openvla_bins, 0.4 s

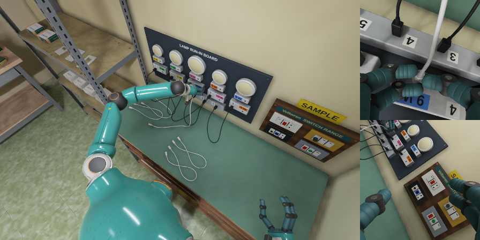R 351 310 684, 1 -87 49, 46 -43 -78, 79, tips 0 -48 146, 12 47 147, -12 48 147. L 102 -172 1095, 49 -7 87, -86 -20 47, 0, tips 0 11 129, 12 -11 131, -12 -3 127. Base. Camera 1024, -7 -55 -83

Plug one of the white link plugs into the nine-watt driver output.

128 128 128 128 128 128 161 128 128 128 128 128 128 128 128 128 130 124 130 128 128 128 0 128 124 125 128 131 126 128 132 126 128 128 128
